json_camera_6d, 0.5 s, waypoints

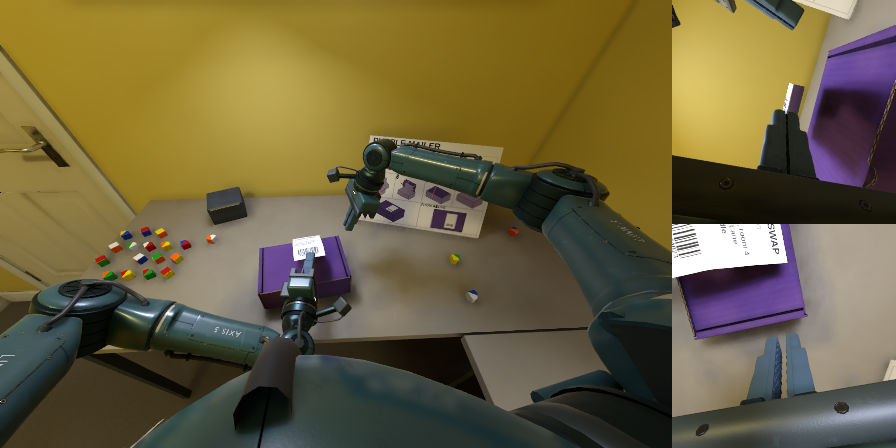R 35 1 615, -30 72 63, -22 -69 69, 7. L -61 84 538, 5 -64 77, 2 77 64, 0. Base. Head -13 43. Camera 575, 0 -73 -69
{"right": {"position": [0.035, 0.001, 0.615], "rotation": [-0.929, -0.063, -0.366, -0.224, -0.690, 0.688], "gripper": 0.007}, "left": {"position": [-0.061, 0.084, 0.538], "rotation": [0.998, 0.021, -0.052, 0.017, 0.768, 0.640], "gripper": 0.000}, "base": [0.000, 0.000, 0.000], "head": [-0.220, 0.759]}

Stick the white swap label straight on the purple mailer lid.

{"right": {"position": [-0.023, 0.013, 0.614], "rotation": [-0.929, -0.063, -0.366, -0.224, -0.690, 0.689], "gripper": 0.008}, "left": {"position": [-0.057, 0.105, 0.553], "rotation": [0.997, 0.020, -0.072, 0.026, 0.814, 0.580], "gripper": 0.000}, "base": [0.000, 0.000, 0.000], "head": [-0.220, 0.759]}
